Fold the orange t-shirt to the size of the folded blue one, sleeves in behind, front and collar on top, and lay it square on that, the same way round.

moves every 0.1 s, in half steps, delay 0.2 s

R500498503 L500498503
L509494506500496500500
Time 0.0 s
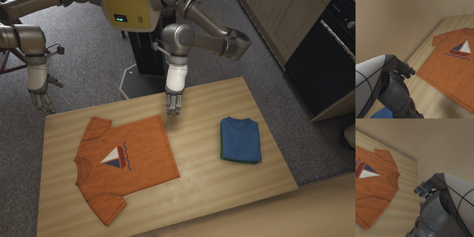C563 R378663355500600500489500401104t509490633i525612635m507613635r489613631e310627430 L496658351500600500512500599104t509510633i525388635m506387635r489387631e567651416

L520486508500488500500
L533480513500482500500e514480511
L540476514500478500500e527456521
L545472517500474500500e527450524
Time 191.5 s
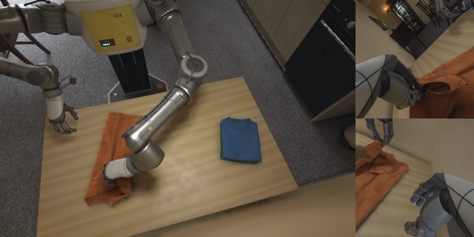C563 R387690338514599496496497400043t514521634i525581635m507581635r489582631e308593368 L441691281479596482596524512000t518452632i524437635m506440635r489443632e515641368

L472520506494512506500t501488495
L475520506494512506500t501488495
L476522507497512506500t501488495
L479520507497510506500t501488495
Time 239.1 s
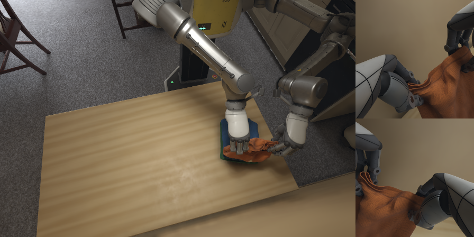C563 R558664303516596475492476403006t518545632i524566635m506568635r489562631e486581382 L588665300479596480513523596005t516465635i527444636m506442638r489449632e658624405

Rt501512495 Lt503475491
Rt501512495 Lt503475491
Rt501512495 Lt503475491
Rt501512495 Lt503475491
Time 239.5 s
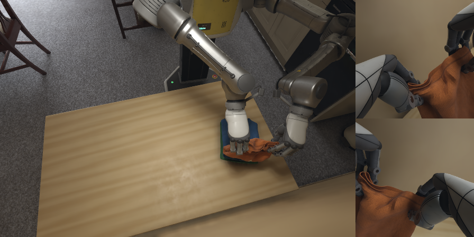C563 R558664303516595475492476403006t518545632i524566635m506568635r489562631e486581382 L587665300479595479513524596005t516465635i527444636m506442638r489449632e658624405

Rt501512495 Lt503475491
Rt501512495 Lt503475491
Rt501512495 Lt503475491
R497500500499500501500t501512495 L500500500497500500500t503475491
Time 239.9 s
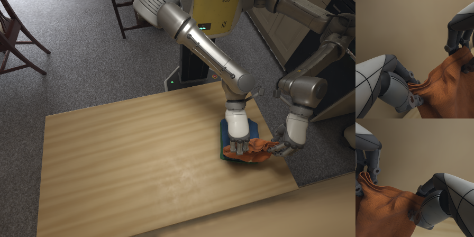C563 R558665303516595475492476403006t518545632i524566635m506568635r489562631e486581382 L587665300479595479513524596005t516465635i527444636m506442638r489449632e658624405

R497506497493502501500t501512496 L500506497493498501500t503475491
R499512496489502500500t501512496 L500512494489498503500t503475491
R500514497486502500500t501512495 L500514497486498503500t503475491
R500516503484504501500t501513495i499490497 L499516501484498501500t503475491
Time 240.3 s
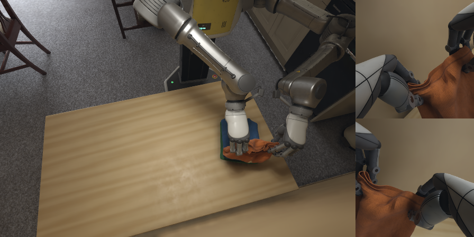C563 R557665303516595473492474404006t518545632i524566635m506568635r489562631e487581382 L588665299479595477512526596005t516465635i527444636m506442638r489449632e658626405

R499518510484504501500t501512495 L499518510486496503500t503475491
R500516514486502500500t501512495 L500516517489498503500t503475491
R502510521489502500500t501512495 L502510521490498501500t503475491
R502506527492502500500t501512495 L502506524490498501500t503475491
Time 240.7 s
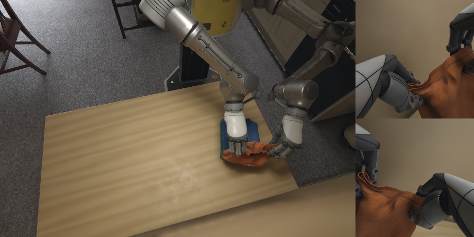C563 R558669302515592463490464407005t518545632i524566635m506568635r489562631e491582381 L588669299478592467510536593005t516465635i527444636m506442638r489449632e661635407

R502502530494502500500t501512495 L500504528493500501500t503475491
R502504530496502501500t501512495 L500504531496500501500t503475491
R502506530494502500500t501512495 L502504530493498501500t503476491
R502506530494500500500t501512495 L503506528493498501500t503476491e514516514
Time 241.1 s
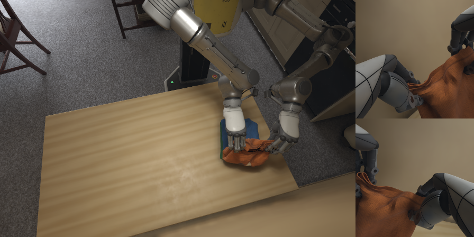C563 R558671307514589456489458410005t518545632i524566635m506568635r489562631e493582381 L588671304477589460509542590005t516464635i527444636m506442638r489449632e665641410

R502506530493500501500t501512495e518500501 L502508530494500500500t503476491e513516515
R503506531493502501500t501512495 L500508531494500500500t503476491e513526518
R503508531493502501500t501512495 L503508531493500501500t503476492e513528518
R502512533492502500500t501512495 L503512531492498503500t503476492e513528518
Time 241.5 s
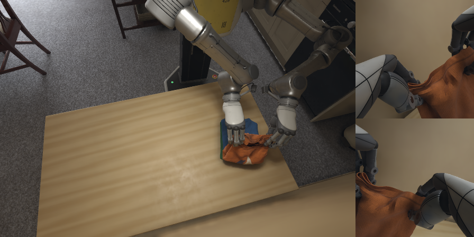C563 R559672313514587452489453412005t518545632i524566635m506568635r489562631e495581382 L589672310477587456507547588005t516464635i527444636m506442638r489449632e668645414

R500514531492502500500t501512495 L500514531492498503500t503476492e511534520
R502514530492502500500t501512495 L500512531490500501500t503476491e509536520
R502516530490502501500t501512495 L502514530492500500500t503476491e507540521
R502516530490502501500t501512495 L502516530490498501500t503476491e509538523
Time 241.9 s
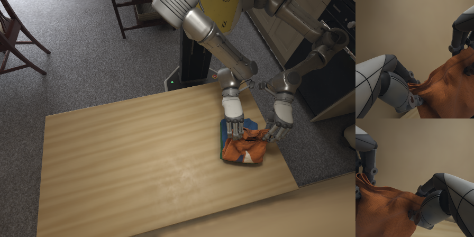C563 R560675319513584447488448415005t518546632i524566635m506568635r489562631e500582382 L589675316476584451505552585005t516464635i527444636m506442638r489449632e672651419

R502518530492502500500t501512495 L500518528492498503500t503476492e504540521
R502520530492502500500t501512495 L500520528492498503500t503476492e503542523
R502520527490502501500t501512495 L502520527490498501500t503476492e503540523
R500520525490502501500t501512495 L500520525492500500500t503476492e503540523
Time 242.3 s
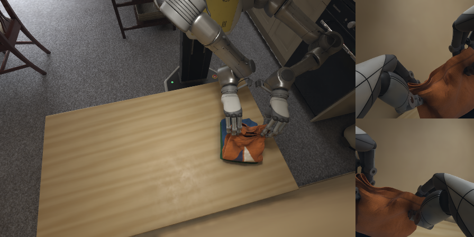C563 R560679325512580441487442419005t518546632i524566635m506568635r489562631e505585381 L590678322476580445504558581005t516464635i527444636m506442638r489449632e674660424

R502520524492502500500t500512495 L499522524493500501500t503476492e500540523
R500522523493502499500t500512495 L500522523493498501500t503476492
R500522523493502499500t500512495 L500522523493498501500t503476491
R499522521493500501500t500512495 L499524521493500501500t503476491
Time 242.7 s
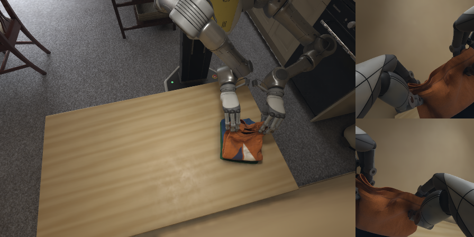C563 R561683331511576435486437424005t518546632i524566635m506568635r489562631e512590380 L591683327475576440503563578005t516464635i527444636m506442638r489449632e675668430

R500522520493500501500t500512495 L500522520493500501500t503476492
R499524518494502500500t500512495 L502522518494498500500t503476492
R499522516494502500500t500512495 L500522517494498500500t503476492
R500522517494500500500t500512496 L499522516494500500500t503476492
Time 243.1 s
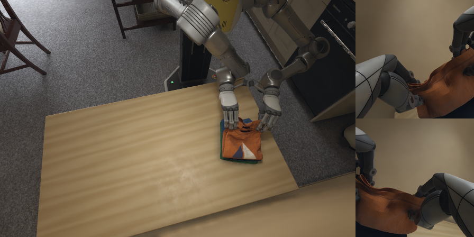C563 R561688335510572432486433427005t518546632i524566635m506568635r489562631e517596379 L591688332475572435501567574005t516464635i527444636m506442638r489449632e675676435

R501520516494500500500t500512496 L499522513494500500500t503476492
R500520514494502500500t501512495 L499520513496500501500t503476492e496522516
R499520513t501512495m500493498r500499500 L499518513496500501500t503476491e497518514
R500520511497500500500t501512495 L500518511496498501500t503476491
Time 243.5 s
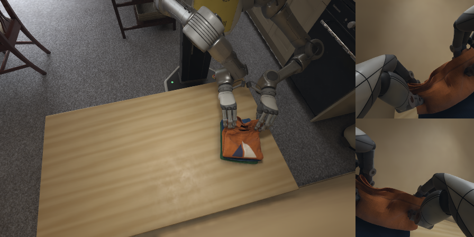C563 R562693338510569429486430430005t518546632i524566635m506568635r489562631e522602379 L591693335476570432501570572005t516464635i527444636m506442638r489449632e674683440

R499516510496500499500t501512495i499489496 L500516511496498501500t503476492
R499516510496500499500t501512495 L499516510t503476492
R499514507497502500500t501512495 L497516508497500500500t503476492
R497512506497502500500t501512495 L499512507497500500500t503476492
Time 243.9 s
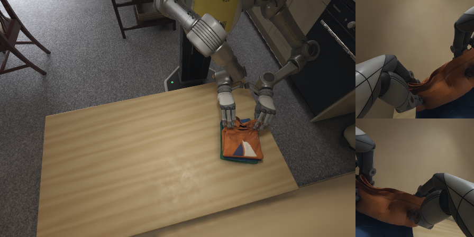C563 R562698340509567427485428432005t518546632i524566635m507568636r489561631e525608379 L592698337476567430499572569005t516464635i527444636m506442638r489449632e673687444

R499506504t501513495 L499506504t503476492
Rt501513495 Lt503476491
Rt501512495 L499498501t503476491
Rt501512495 Lt503476492
